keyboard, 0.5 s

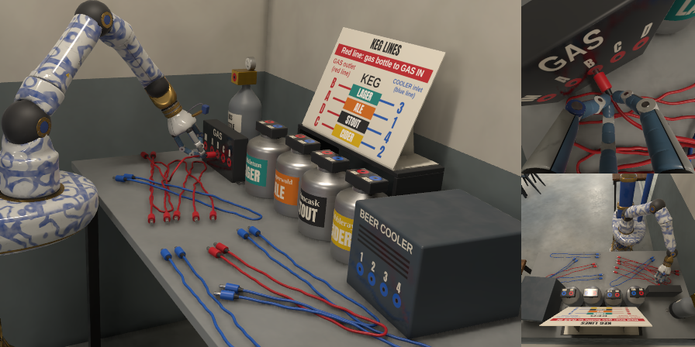R -150 649 2006, 54 84 8, -43 36 -83, 2, tips 0 -4 146, 12 9 149, -6 4 146. Base. Camera 1478, 2 33 94, 100 -6 0

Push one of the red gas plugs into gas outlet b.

> d8 w4 x2 thumb 0 2 -2 index -3 -1 -2 middle 3 -1 -2
